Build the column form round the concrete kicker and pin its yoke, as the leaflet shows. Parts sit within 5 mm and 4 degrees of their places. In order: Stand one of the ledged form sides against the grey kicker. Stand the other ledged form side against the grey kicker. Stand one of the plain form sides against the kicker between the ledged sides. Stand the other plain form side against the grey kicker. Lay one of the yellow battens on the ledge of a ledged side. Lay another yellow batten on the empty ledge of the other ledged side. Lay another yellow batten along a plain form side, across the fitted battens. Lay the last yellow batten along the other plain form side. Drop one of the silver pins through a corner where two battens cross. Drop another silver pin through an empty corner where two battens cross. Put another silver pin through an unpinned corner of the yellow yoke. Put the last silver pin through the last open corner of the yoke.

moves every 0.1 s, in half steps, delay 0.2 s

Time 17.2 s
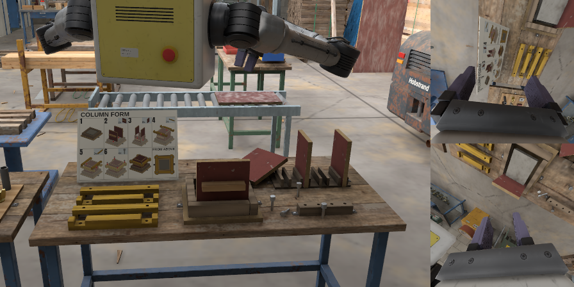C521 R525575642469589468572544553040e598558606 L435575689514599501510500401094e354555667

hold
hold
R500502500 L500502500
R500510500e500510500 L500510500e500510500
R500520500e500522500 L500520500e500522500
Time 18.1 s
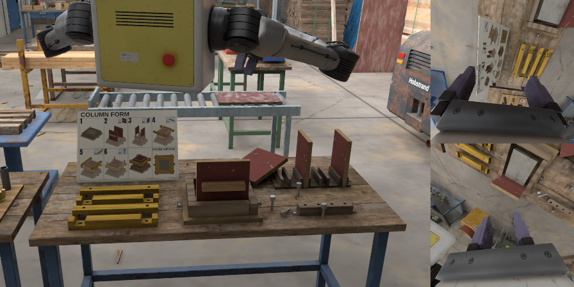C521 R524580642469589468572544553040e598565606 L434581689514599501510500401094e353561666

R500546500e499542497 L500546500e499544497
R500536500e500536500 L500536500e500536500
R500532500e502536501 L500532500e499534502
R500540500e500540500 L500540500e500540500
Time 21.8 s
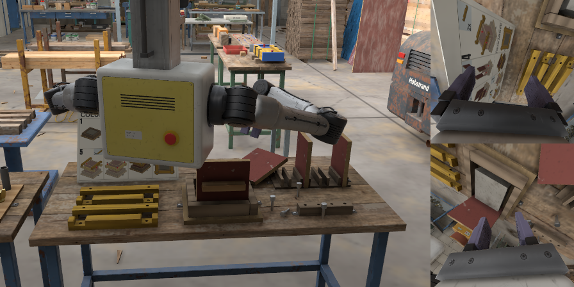C521 R536646664468589467572545553057e595618612 L434633689514599501510500401094e353612666

R543552580
R543552580
R541554579
R539556578
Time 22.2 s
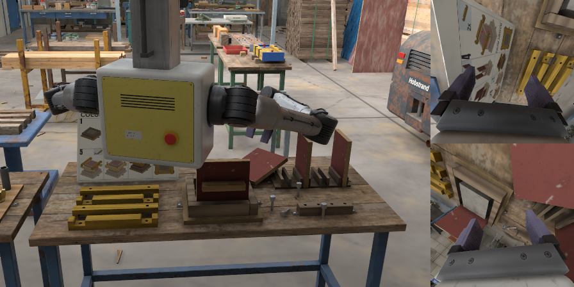C521 R546657681468589468572545553092e588620621 L434633689514599501510500401094e353612666

R538556577501502498500
R537554574
R534552567
R527542552
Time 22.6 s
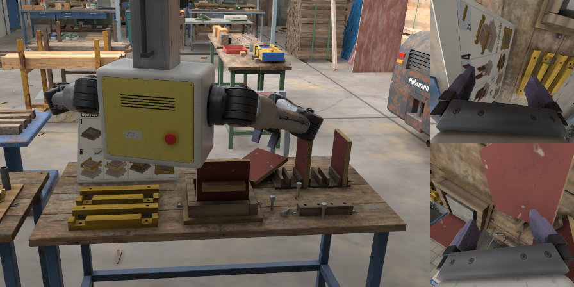C521 R554669697468589468572545553094e575621633 L434633689514599501510500401094e353612666

R517530534
R508516517
R503506507
hold
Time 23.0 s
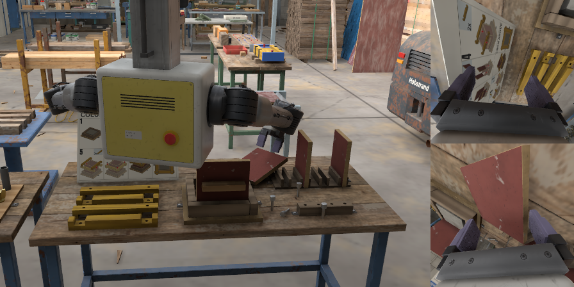C521 R559677707469589468572544553094e563619643 L434633689514599501510500401094e353612666

hold
hold
hold
R497500501
hold
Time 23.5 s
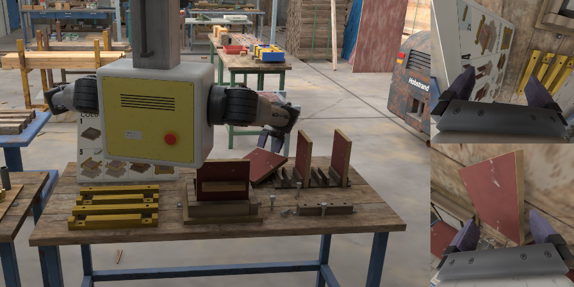C521 R560677707469590468573544553094e563619643 L434633689514599501510500401094e353612666

R497500501
hold
hold
R498512496
R495524492
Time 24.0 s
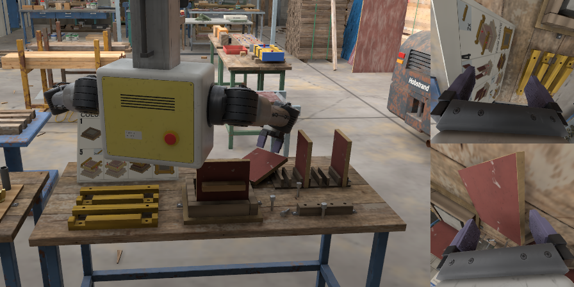C521 R559677707469590468573544553094e563619643 L434633689514599501510500401094e353612666

R491532488
R489536487
R488536488
R487536487
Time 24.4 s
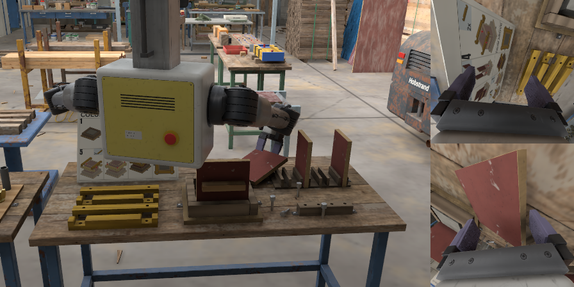C521 R558683706469590468573544553094e563623641 L434633689514599501510500401094e353612666

R488532488
R490526489
R487504490
R485478491e531496484
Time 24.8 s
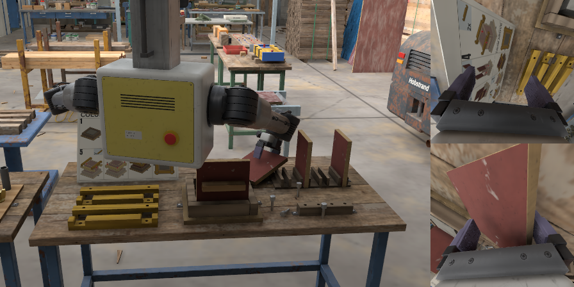C521 R555690703469590468573544553094e563627639 L434633689514599501510500401094e353612666

R480456488e540488480
R474444484
R468442480
R464446478
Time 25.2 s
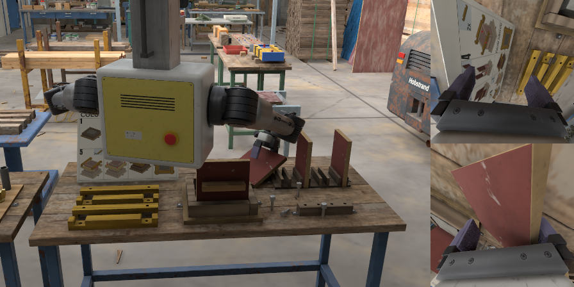C521 R551684700469590468573544553094e571625635 L435633689514599501510500401094e353612666

R462448474
R462452474
R469460479
R479472485
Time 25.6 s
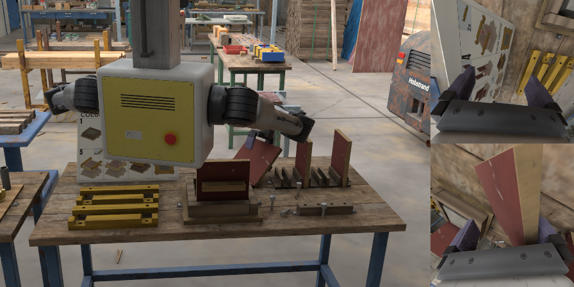C521 R544672696469590468573544553094e576624630 L434633689514599501510500401094e353612666

R488486493
hold
hold
R500500500500500500460
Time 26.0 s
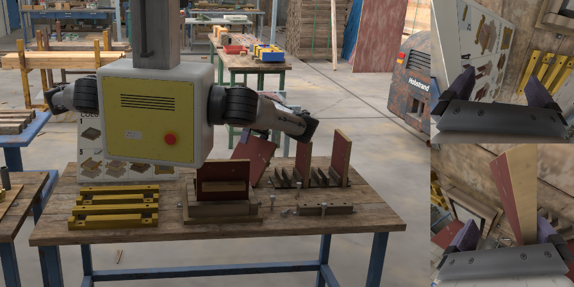C521 R540667693469590468573544553094e578624629 L434633689514599501510500401094e353612666

R500500500500500500460
R500500500500500500460
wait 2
R498500499500500500460
R498500499500500500460
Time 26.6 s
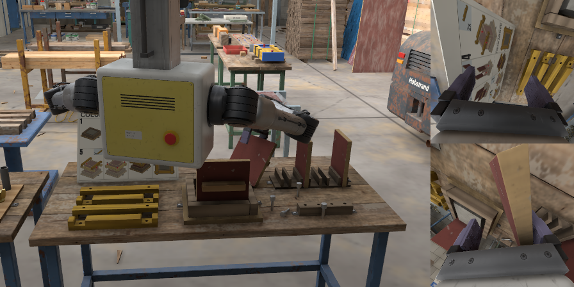C521 R540667693469590468573544553076e578624629 L435633689514599501510500401094e353612666

R500500500500500500460
R500500500500500500460
R500500500500500500460
R498500499500500500460
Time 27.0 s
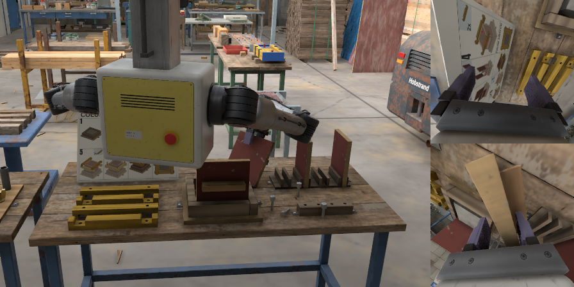C521 R540667693469590468573544553040e578624629 L434633689514599501510500401094e353612666

hold
hold
hold
hold
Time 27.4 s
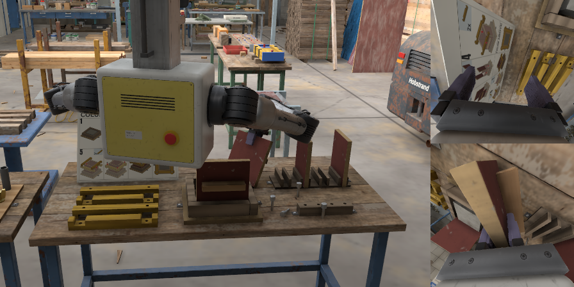C521 R541666693469590469572543555018e578623629 L435633690514599501510500401094e353612666

hold
hold
R495486497497502501500
R493464496498498499500
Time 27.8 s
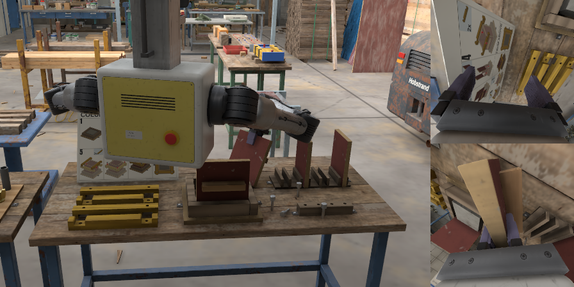C521 R541666693470590469572543555018e578623629 L435633690514599501510500401094e353612666

R490438489503488499500e514470504
R487426483507476500500e522454502
R482426475514470497500e525452497
R472434464514468497500e527448493
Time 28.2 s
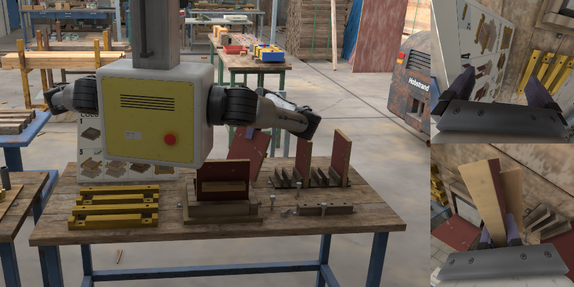C521 R538656691474592469567540563018e581617629 L434633689514599501510500401094e353612666

R461446453512468496500e522454495
R455456447512468496500e520466491
R450464444514468497500
R449472441515468495500
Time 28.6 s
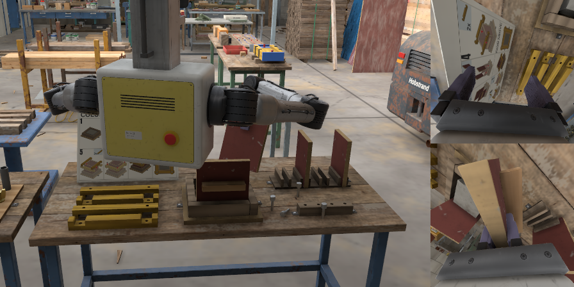C521 R530644681485596475551530581018e586608628 L434633689514599501510500401094e353612666

R444476438515468495500
R442484437512468496500
R444492438512468496500e495478511
R445496436514468497500e494474513
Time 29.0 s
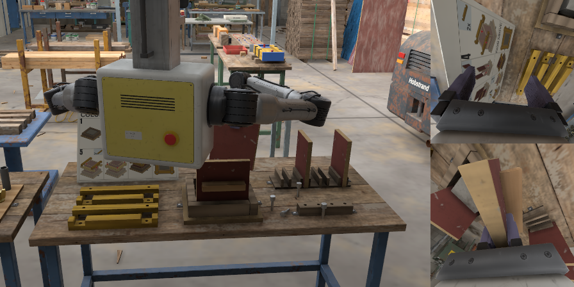C521 R519640668494598483530518593018e586607628 L434633689514599501510500401094e353612666

R449502441514468497500e488490516
R453510446512468496500
R462514455512470496500
R472516464512472496500
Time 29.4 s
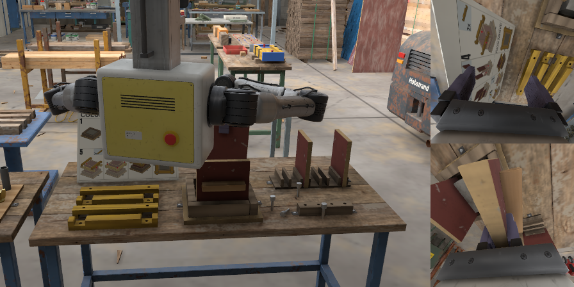C521 R508641655501600493507507599018e584605631 L434633689514599501510500401094e353612666

R486514480509480496500
R495510492505486499500
R498504499
hold
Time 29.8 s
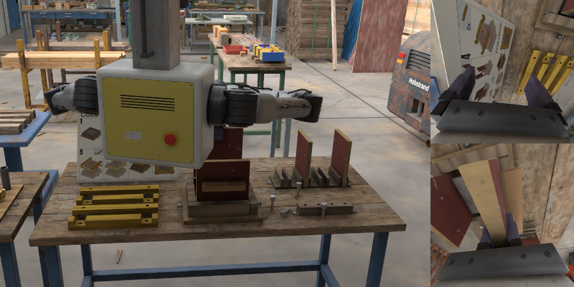C521 R504644649504600500491500600018e582607633 L434633689514599501510500401094e353612666

hold
R501504503501500498500
R503510502
R502512501
R502512501
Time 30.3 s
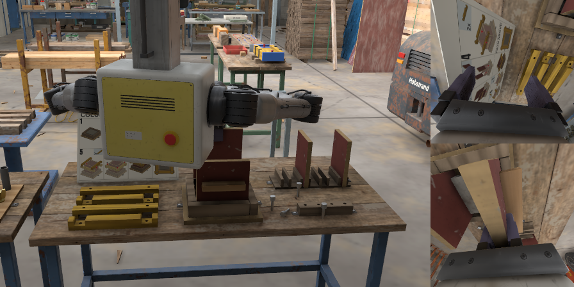C521 R504645650504600501490500600018e582607633 L434633689514599501510500401094e353612666

R502510501
R500508500
R500504500500500500500
hold
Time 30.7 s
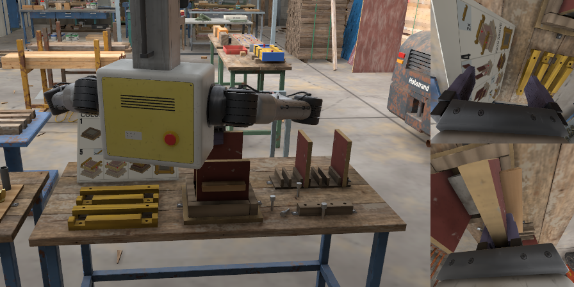C521 R504648650504600500490500600018e582609632 L434633689514599501510500401094e353612666

hold
R500512500
R500530500
R500538500
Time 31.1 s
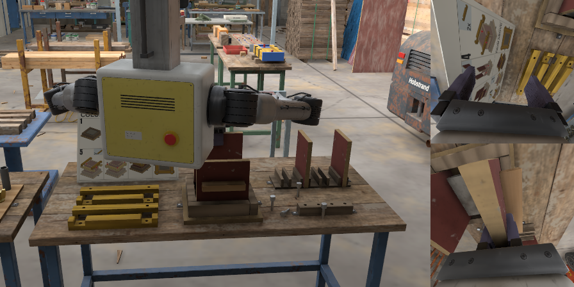C521 R504649650504600500490500600018e582610632 L434633689514599501510500401094e353612666

R500538500
R502530501
R502518501
R499506502
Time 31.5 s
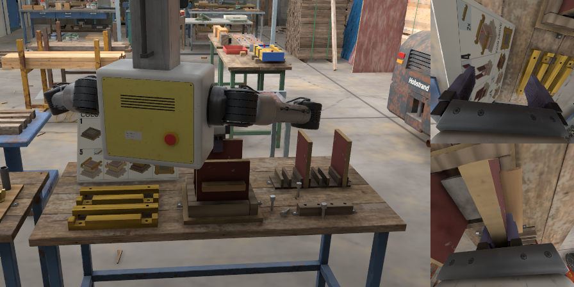C521 R504658650504600500490500600018e582615630 L434633689514599501510500401094e353612666

hold
hold
hold
R500502500500500500522
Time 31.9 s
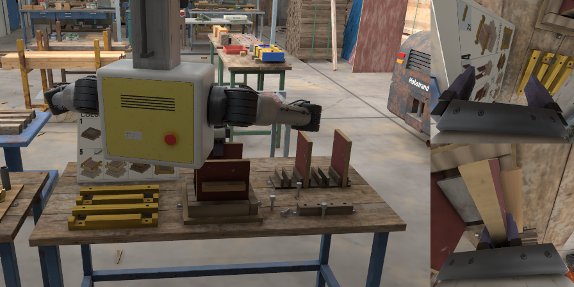C521 R504659650504600500490500600018e581615630 L434633689514599501510500401094e353612666

hold
hold
hold
hold
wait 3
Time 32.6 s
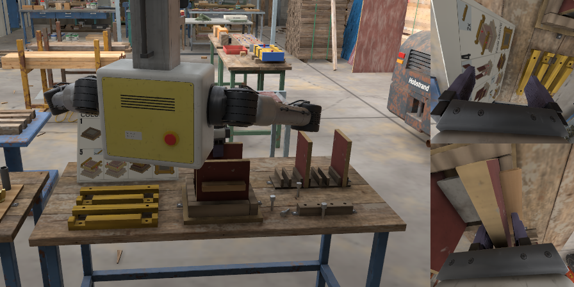C521 R504660650504600500490500600040e581615630 L434633689514599501510500401094e353612666

hold
hold
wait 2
R498476499
R498454499
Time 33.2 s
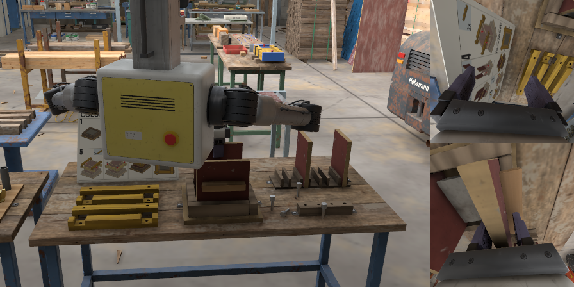C521 R504660650504600500490500600040e581615630 L434633689514599501510500401094e353612666

R501440503500502500500
R510438506500506500500
R540450515500514500500
R573470523500522500500
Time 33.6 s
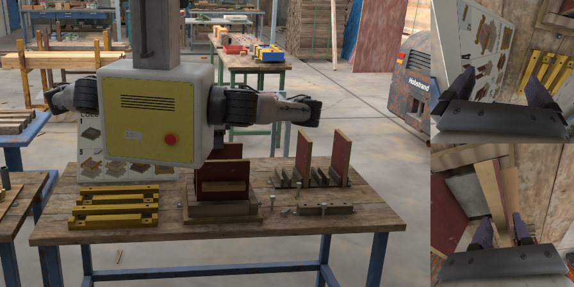C521 R505648650504600500492500600040e582609632 L434633689514599501510500401094e353612666

R593484528500528500500
R600490533502534501500
R603492535502536501500
R605496536500536500500e543480437
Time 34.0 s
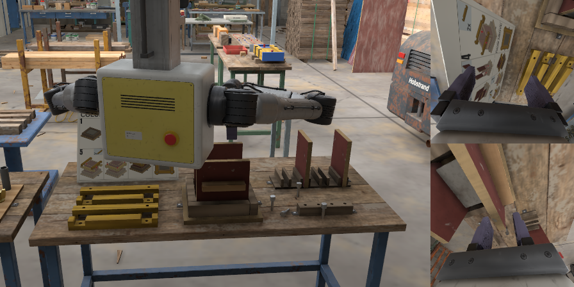C521 R523643656504600500513500599040e594604620 L435633689514599501510500401094e353612666

R605498536500536500500e538478441
R605498536502536501500
R603498535502536501500
R603500535500538500500
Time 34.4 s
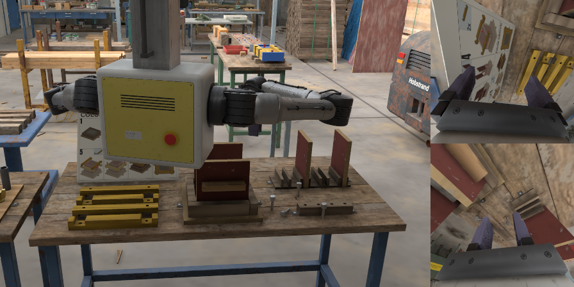C521 R546642664502600499539500592040e602600606 L434633689514599501510500401094e353613666

R603502535501538498500
R604502533503538499500
R604502533502538501500
R604504533502536501500
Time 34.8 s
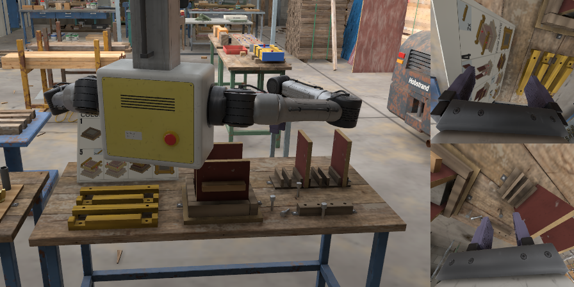C521 R569642671502600499564499577040e605599599 L434633689514599501510500401094e353612666

R603504535501536498500
R603504535501538498500e498496508
R601504534502538501500e495496516
R604506533502538501500e493496519
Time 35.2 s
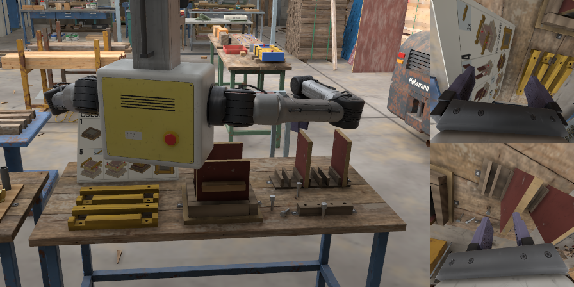C521 R592643679501600499583499556040e606599598 L434633689514599501510500401094e353612666

R604508533501536498500
R603506535501536498500
R599506534502536501500
R592508533502534501500
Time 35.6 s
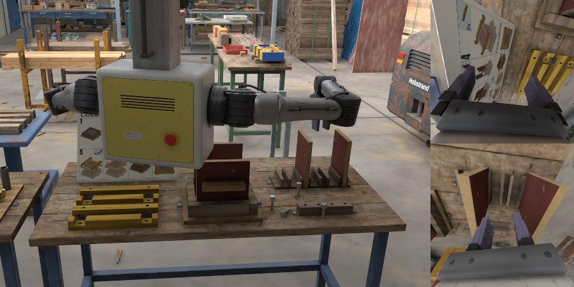C521 R615644685500600500595500531040e603598605 L434633689514599501510500401094e353613666

R572506525501526498500
R548504517501516498500
R523502512501508498500
R506500506
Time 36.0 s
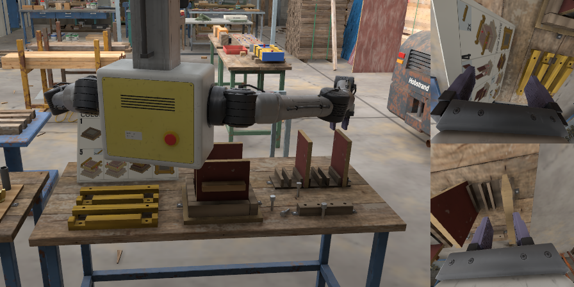C521 R631646690499600500599501511040e597598616 L434633689514599501510500401094e353612666

hold
hold
R501518503
R502538504498500499500
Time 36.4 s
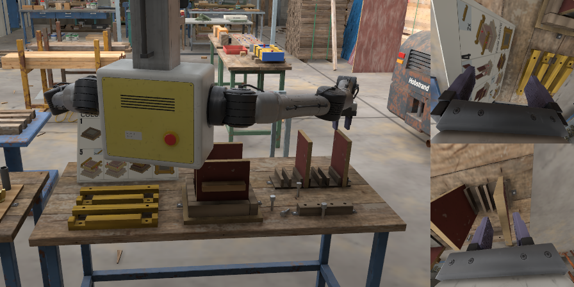C521 R632646691500600501599500510040e597598617 L434633689514599501510500401094e353612666

R501554503
R499558502
R500552500
R500540500
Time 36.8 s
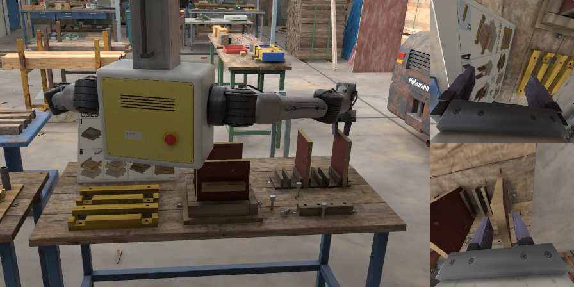C521 R632656691500600500599500510040e594603619 L434633689514599501510500401094e353612666

R500522500
hold
hold
R500500500500500500460
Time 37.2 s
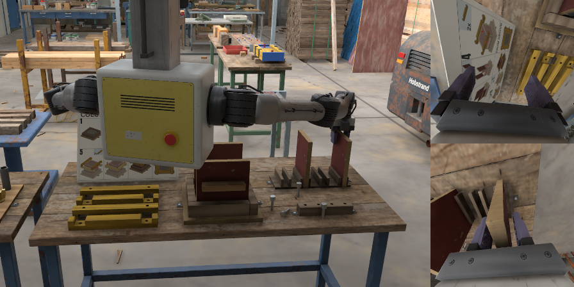C521 R632662691500600500599500510040e593605620 L434633689514599501510500401094e353612666

R500500500
hold
hold
hold
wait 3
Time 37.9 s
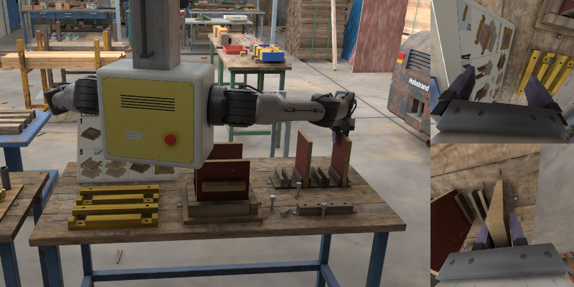C521 R632662691500600500599500510019e593605620 L434633689514599501510500401094e353612666

hold
hold
R500476500
R500450500
R500422500e516460486
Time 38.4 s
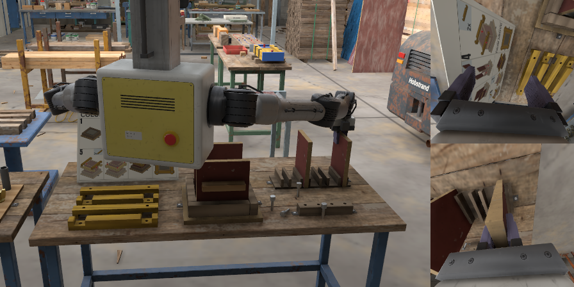C521 R632661691500600500599500510018e594605620 L434633689514599501510500401094e353613666

R497404498e518454485
R486394492e522456471
R473396483e527458463
R460402473e530462455
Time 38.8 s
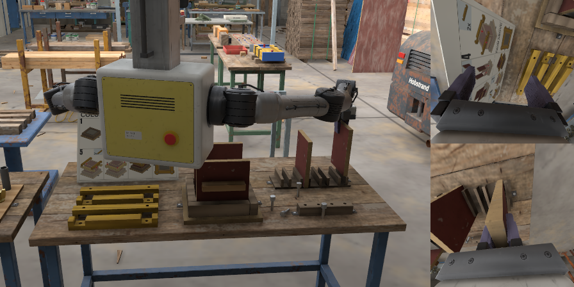C521 R631644691500600500599500510018e598596615 L434633689514599501510500401094e353612666

R450408467
R439418463
R430426457497500501500
R422434455
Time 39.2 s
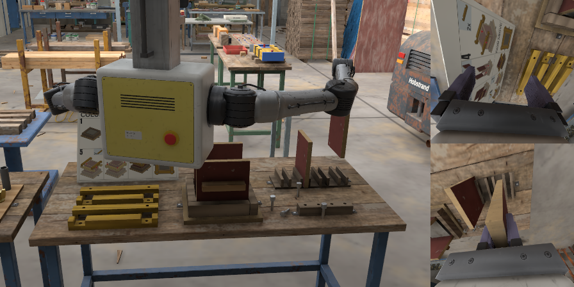C521 R622623685501600500599499510018e604589605 L434633689514599501510500401094e353612666

R415444455497500501500
R410452455
R409458454497500501500
R404466453e505478480
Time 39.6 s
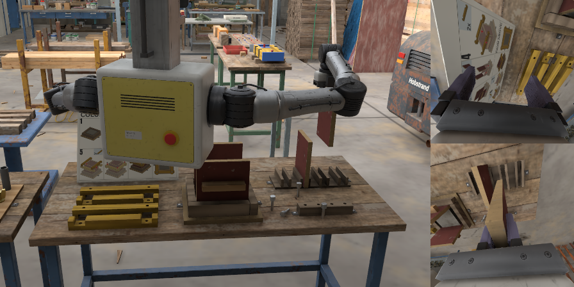C521 R604610675501600499600499510018e607587597 L434633689514599501510500401094e353612666

R402472457497500501500e505472480
R399478457e500480496
R398484456497500501500e498486503
R397490458e498480503
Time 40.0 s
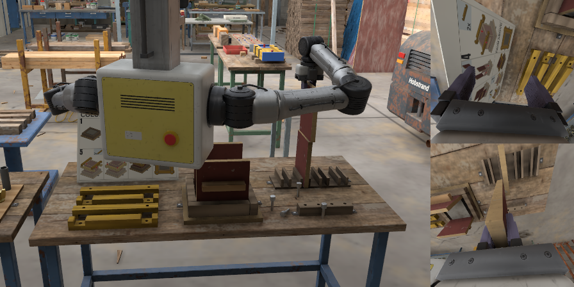C521 R584603665501600498600499510018e608583593 L434633689514599501510500401094e353612666

R397494458497500501500e494480513
R397498458e491484523
R397502458496500502500
R397504458
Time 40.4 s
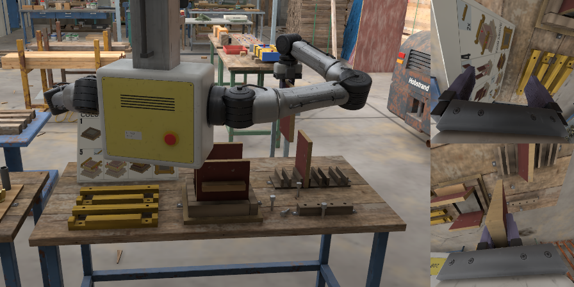C521 R562602656501600497600499509018e607579595 L434633689514599501510500401094e353613666

R397508458497498501500
R399512457497498501500
R407514460496500500500
R428516468
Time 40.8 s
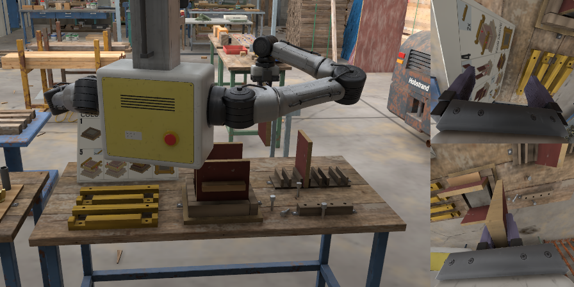C521 R540603646501600495600499510018e603577605 L434633689514599501510500401094e353612666

R454516479497500501500
R477510491
hold
hold
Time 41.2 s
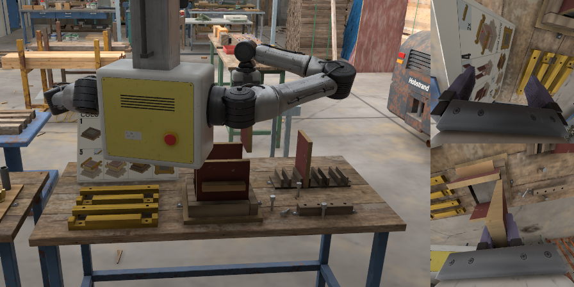C521 R526607640501600494600499510018e599577612 L434633689514599501510500401094e353612666

R500498500497500501500
hold
hold
R500506500
